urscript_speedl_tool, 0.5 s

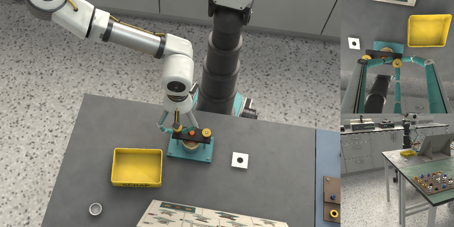R 13 1149 590, 1 100 0, -84 0 55, 30, tips 0 -22 198, 19 10 199, -17 12 198. Base. Camera 2065, -1 87 49, 100 1 0

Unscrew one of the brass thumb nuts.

speedl(in_tool([-0.001, 0.001, 0.000, 0.00, 0.00, 2.23]), a=5)
rq_move(202)
set_thumb([0.000, -0.004, 0.001])
set_index([0.004, 0.003, 0.000])
set_middle([-0.008, 0.003, 0.000])
set_base([0.000, 0.000, 0.000])
